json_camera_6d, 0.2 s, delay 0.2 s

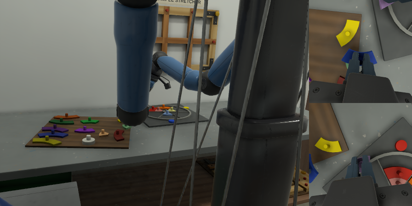R -69 -7 1300, -43 86 29, 14 -25 96, 10. L -98 27 1177, -3 89 45, 100 5 -3, 10. Base. Camera 409, 4 -97 -26
{"right": {"position": [-0.069, -0.007, 1.300], "rotation": [-0.894, -0.448, 0.015, 0.142, -0.252, 0.957], "gripper": 0.010}, "left": {"position": [-0.098, 0.027, 1.177], "rotation": [0.050, -0.448, 0.893, 0.998, 0.053, -0.029], "gripper": 0.010}, "base": [0.000, 0.000, 0.000]}

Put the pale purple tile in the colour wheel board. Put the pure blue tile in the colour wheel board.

{"right": {"position": [-0.016, -0.009, 1.318], "rotation": [-0.893, -0.380, -0.240, -0.147, -0.257, 0.955], "gripper": 0.000}, "left": {"position": [-0.015, 0.024, 1.202], "rotation": [0.000, -0.452, 0.892, 0.999, 0.037, 0.019], "gripper": 0.000}, "base": [0.000, 0.000, 0.000]}
